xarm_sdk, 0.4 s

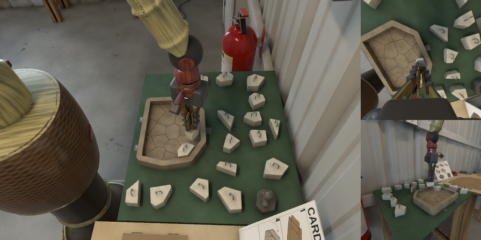R 527 -84 108, 0 1 -100, 80 -60 0, 3. Base. Camera 436 -567 780, 7 60 -80, 97 -23 -9
arm.set_servo_cartesian([526.7, -84.3, 108.1, -179.8, -0.5, 53.2])
arm.set_gripper_position(18)
base.move(0.0, 0.0, 0.0)

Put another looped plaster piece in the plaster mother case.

arm.set_servo_cartesian([528.0, -90.6, 99.6, -180.3, -0.2, 59.0])
arm.set_gripper_position(0)
